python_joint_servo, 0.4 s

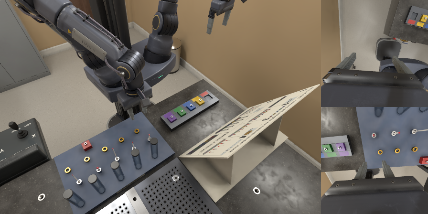R joints 27 14 33 116 -32 59 31, 379 -235 109, 0 1 -100, -12 -99 -1, 44. L joints -13 -10 -11 109 -22 82 5, 311 301 239, 0 0 -100, 0 -100 0, 110. Torso joints 496. Base. Camera 762 -464 664, -48 43 -77, 67 74 0
right.servo_j([0.468, 0.247, 0.584, 2.017, -0.564, 1.029, 0.549])
right.gripper.move(0.044)
left.servo_j([-0.227, -0.176, -0.199, 1.902, -0.388, 1.436, 0.088])
left.gripper.move(0.110)
torso.move(0.496)
base.move(0.000, 0.000, 0.000)

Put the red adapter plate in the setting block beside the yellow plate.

right.servo_j([0.710, 0.116, 0.466, 2.028, -0.474, 0.976, 0.135])
left.servo_j([-0.227, -0.177, -0.198, 1.902, -0.389, 1.436, 0.089])
